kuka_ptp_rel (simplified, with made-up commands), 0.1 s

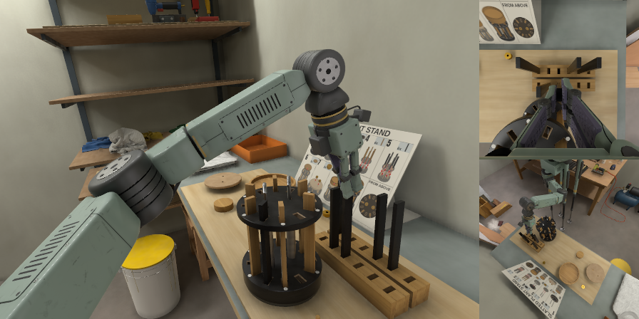R joints -70 102 69 70 88 96 -9, 782 341 1027, 31 3 -95, 11 -99 0, 8. Torso joints 611. Base. Camera 444 -100 1272, 23 92 -31, 96 -27 -9

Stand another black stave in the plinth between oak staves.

PTP_REL {A1 1.37, A2 2.42, A3 -0.50, A4 -3.36, A5 -0.75, A6 1.63, A7 0.13}
GRIP(0.1)
